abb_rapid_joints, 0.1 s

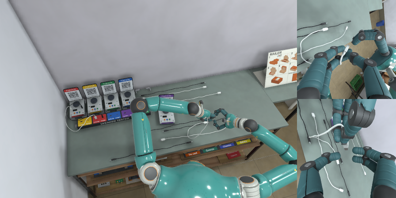R joints 65 79 -35 124 -91 42 -136, 503 -117 237, 45 70 -55, 77 0 64, 25, tips 0 -22 130, 12 21 131, -12 20 131. L joints 133 52 -97 111 -85 35 2, 482 -88 257, 30 -58 -75, -9 -80 59, 0, tips 0 5 144, 12 -11 147, -12 -1 145. Torso joints 438. Base. Camera -253 173 1388, 59 10 -80, 16 -99 -1
T_ROB_R: MoveAbsJ [64.6,79.5,-34.7,124.5,-91.1,42.2,-136.4], vmax, fine, tool0;
T_ROB_R: g_MoveTo 25.4;
T_ROB_R: Set_thumb [0.0,-22.0,129.8];
T_ROB_R: Set_index [11.5,20.7,130.5];
T_ROB_R: Set_middle [-11.5,20.2,130.7];
T_ROB_L: MoveAbsJ [133.1,51.6,-97.3,110.5,-84.6,35.3,2.4], vmax, fine, tool0;
T_ROB_L: g_MoveTo 0.0;
T_ROB_L: Set_thumb [0.0,4.7,144.3];
T_ROB_L: Set_index [11.5,-10.9,147.0];
T_ROB_L: Set_middle [-11.5,-1.1,144.6];
Set_torso [437.8];
Set_base [0.0,0.0,0.0];

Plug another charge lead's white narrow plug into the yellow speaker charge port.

T_ROB_R: MoveAbsJ [60.4,81.6,-32.9,124.3,-89.2,38.1,-136.3], vmax, fine, tool0;
T_ROB_R: g_MoveTo 25.9;
T_ROB_R: Set_thumb [0.0,-21.9,129.8];
T_ROB_R: Set_index [11.5,21.2,130.4];
T_ROB_R: Set_middle [-11.5,20.5,130.8];
T_ROB_L: MoveAbsJ [133.6,52.0,-96.2,109.8,-82.4,36.6,0.7], vmax, fine, tool0;
T_ROB_L: g_MoveTo 0.5;
T_ROB_L: Set_thumb [0.0,-7.1,137.8];
T_ROB_L: Set_index [11.5,2.2,141.8];
T_ROB_L: Set_middle [-11.5,4.4,141.7];
Set_base [-0.1,0.2,0.0];
